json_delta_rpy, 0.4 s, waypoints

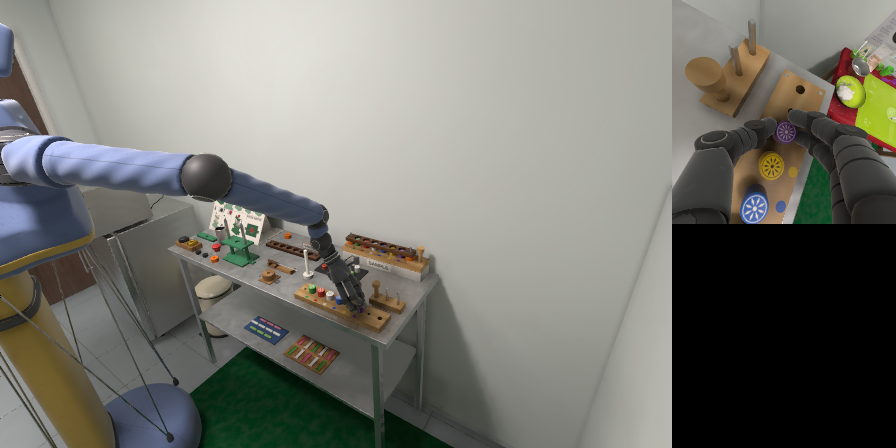R 832 -741 905, 18 -54 -82, -78 -59 21, 17, tips 0 -21 176, 15 14 176, -15 24 179. Base. Camera 196 -1514 1702, 53 73 -43, 79 -61 -8

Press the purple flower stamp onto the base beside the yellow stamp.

{"arm": {"position": {"x": -1.5, "y": -0.7, "z": 3.3}, "rotation": {"roll": -0.2, "pitch": 0.0, "yaw": -0.1}, "grip": 0.03, "thumb": {"thumb_x": 0.0, "thumb_y": 5.8, "thumb_z": -2.5}, "index": {"index_x": 0.0, "index_y": 2.4, "index_z": 0.4}, "middle": {"middle_x": 0.0, "middle_y": -4.5, "middle_z": -1.2}}, "base": {"forward": -0.1, "left": 0.0, "turn_left": 0.0}}
